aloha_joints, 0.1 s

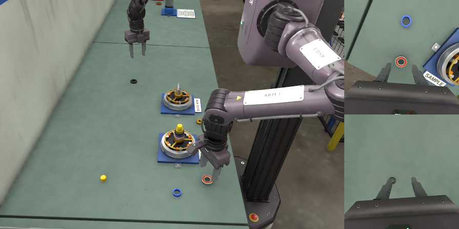R joints 100 36 -120 75 -68 14 8, 566 -262 121, 0 0 -100, -85 -53 0, 52. L joints 92 104 -123 127 -64 -18 -41, 246 397 53, 0 -1 -100, 51 -86 0, 55. Torso joints 769. Base. Camera 377 1003 762, 0 -78 -62, -100 -4 5
[1.602, 1.822, -2.142, 2.214, -1.124, -0.317, -0.709, 0.50, 1.742, 0.624, -2.100, 1.315, -1.187, 0.244, 0.144, 0.47, 0.769, 0.000, 0.000, 0.000]

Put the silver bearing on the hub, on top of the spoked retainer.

[1.593, 1.823, -2.150, 2.200, -1.103, -0.321, -0.729, 0.50, 1.742, 0.624, -2.100, 1.316, -1.186, 0.244, 0.144, 0.47, 0.769, 0.000, 0.000, 0.000]
